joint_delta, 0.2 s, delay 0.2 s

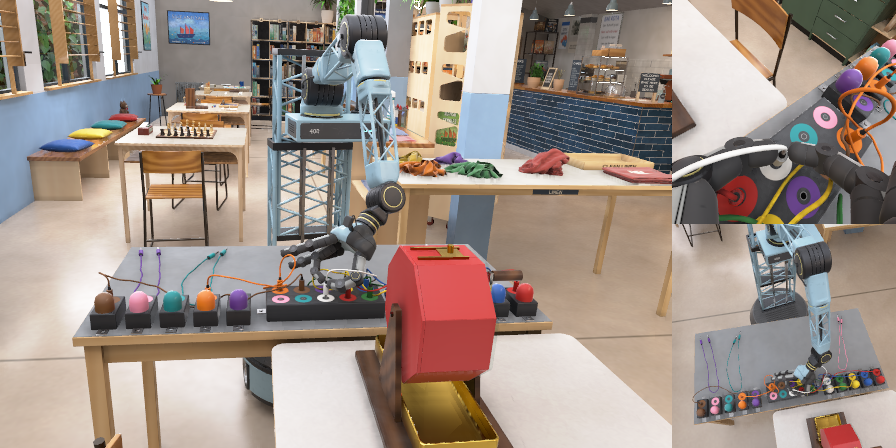R joints 3 66 2 90 81 -44 46, 864 -209 87, 37 -68 -63, -80 -58 16, 9, tips 0 -18 159, 30 125 157, 0 14 160, -30 125 157. Torso joints 641. Base. Camera 1984 -549 614, -91 29 -31, 30 95 4

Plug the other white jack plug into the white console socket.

R499508499496496499505491t500507495i500498502m500486493r500498502 B500500500
